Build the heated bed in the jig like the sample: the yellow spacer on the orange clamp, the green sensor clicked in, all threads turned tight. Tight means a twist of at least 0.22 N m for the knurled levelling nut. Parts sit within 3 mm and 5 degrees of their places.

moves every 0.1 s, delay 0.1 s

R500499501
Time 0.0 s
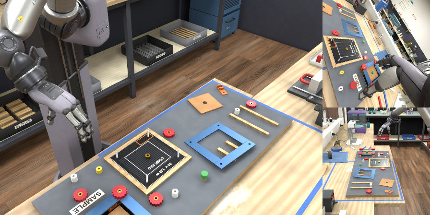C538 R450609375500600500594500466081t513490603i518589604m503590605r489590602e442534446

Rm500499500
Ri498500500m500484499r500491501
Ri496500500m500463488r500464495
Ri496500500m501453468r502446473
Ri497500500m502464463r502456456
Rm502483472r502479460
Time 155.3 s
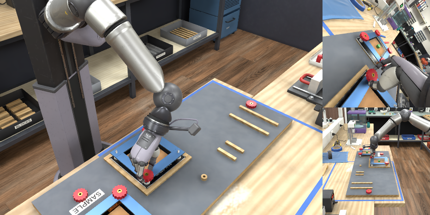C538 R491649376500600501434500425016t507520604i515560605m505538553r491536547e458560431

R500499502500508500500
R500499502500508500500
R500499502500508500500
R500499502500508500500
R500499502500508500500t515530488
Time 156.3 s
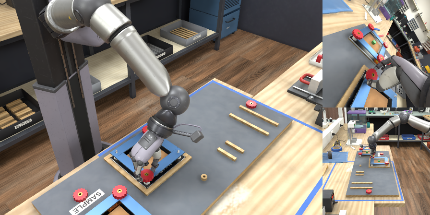C538 R491649376500600501424500435017t511520604i515560605m505538553r491537547e459563430

Rt514530488
Rt512527490i502474491
R500498502t507513497i500488497
R501497502499501500500t499500500i500501500
Rt500498500i500502500
R500497502t500497500i500502500
R499497502t501496500i500502500
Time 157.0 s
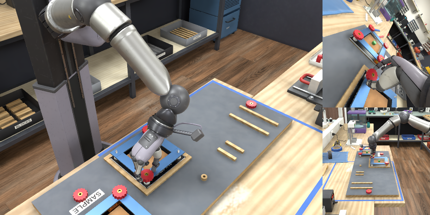C538 R492648376500600500424500436021t511517604i515564606m505538553r491537547e459562431

Rt500489500i499509500m500499503r500499503
Rt501490500i498510500m500500505r500499504
Rt501493500i498506500m500500505r500499504
Rt501498500i499500500m500500505r500499505
Rt501497500i499500500m500500504
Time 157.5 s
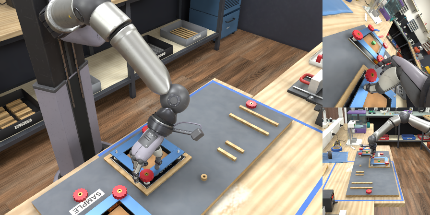C538 R492648376500600500423500436035t512507604i513573606m505537558r491535551e459562431

R495494500500498499500i500501500m500499504r500499504
R489488499500495499500t500498500
R476486495500487500500
R462490492500478500500
R452495489500470500500
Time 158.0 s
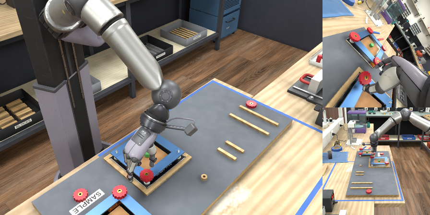C538 R484644374500600500433500426037t513505604i513573606m505536562r491534555e452555430

R449498490500465500500e453471499
R449499490500463500500e454475502
R450500491500462500500
R451503491500464500500e465486504
R452507491500466500500e475491503
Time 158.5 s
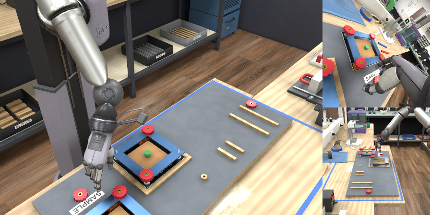C538 R462644369501600500483500401037t513505604i513573606m505536562r491534555e431545430

R460511493500473500500e480499498
R472514496501481501500e479506492
R485514498500490501500e484509490
R494510499e493508493
R499506500499499500500e500505496
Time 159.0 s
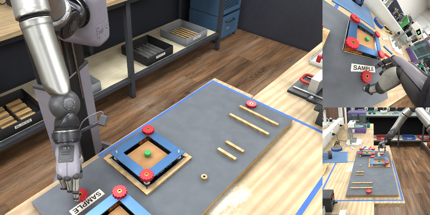C538 R450650366500600500510500401037t513505604i513573606m505536562r491534555e424546428

R501503501e504503498
R501501501500500500500e504501499
hold
hold
R501504500t500502500
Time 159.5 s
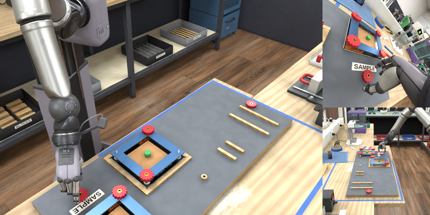C538 R450651366500600500511500401037t513505604i513573606m505536562r491534555e425546427

R502509500t500506500i500497500
R501512501
R501512501t500505500i500497500
Rt500504500i500497500
Rt500503500i500497500
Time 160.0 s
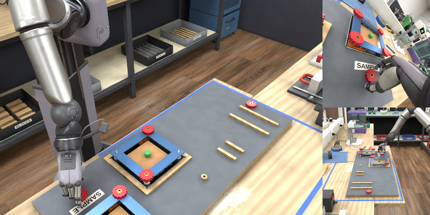C538 R450656366500600500510500401029t513512604i513570606m505536562r491534555e423550425

Rt500503500i500496500
Rt500504500i500496500
R500500501i500495500
Rt500504500i500495500
Rt500504500i500494500
Ri500494499
Rt500504500i500493499
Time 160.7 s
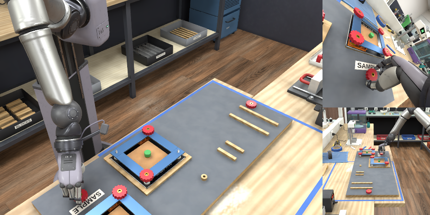C538 R450655366500600500510500401020t513518605i513564606m505536562r491534555e423550425

Rt500502499i500495499
Rt500507499i501492499m500500498r500500499
Rt501511498i502488498m500500497r500500497
Ri502487498
Rt500511498m500500497
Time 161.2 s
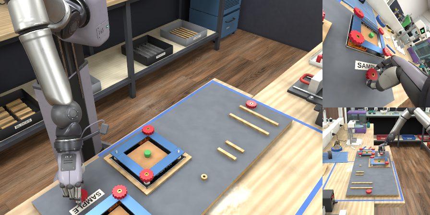C538 R450656366500600500510500401018t513519604i513563605m505536560r491534554e423550425

Ri501486497m500500497r500500498
R501498502r500500498
R502490503m500500497r500500498
R504480507e516483514
R512473519i502488498m500500497r500501498e521474523
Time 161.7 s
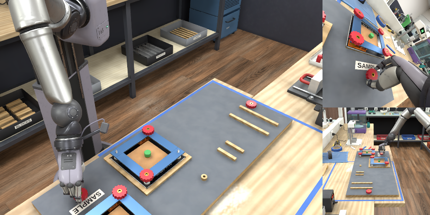C538 R451653367500600500510500401018t513519605i512562605m505536556r491534550e425548427

R521472533
R529478546
R531485551t501511497m500501499r500501498
R531492552
R530496549
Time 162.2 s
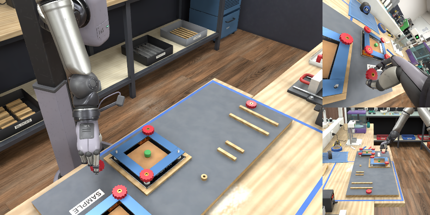C538 R462644385500600500510500401018t513519604i513562606m505537553r491536548e434537439

R525499541e512494512
R518500531
R510502517500499500500
R504503507
R501504502
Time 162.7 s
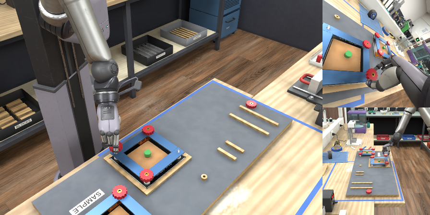C538 R470645397500600500511500401018t513519604i513562606m505537553r491536547e437535442

hold
R501501501
hold
hold
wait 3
R499500501
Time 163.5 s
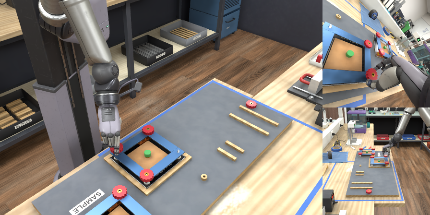C538 R470646397500600500511500401018t513519604i513562606m505537553r491536547e437536441

R499502500
R499503500
R500503501t502511498
R501503501
R500503501
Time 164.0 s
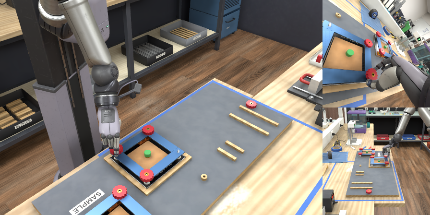C538 R470647397500600500511500401018t513519604i513562606m505537553r491536547e437537440

R500503501
R500502501
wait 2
Rt501509498i500491498
Rt500503500i500497500
R501499501t500499500i500501500
R502499503t500498500i501502500
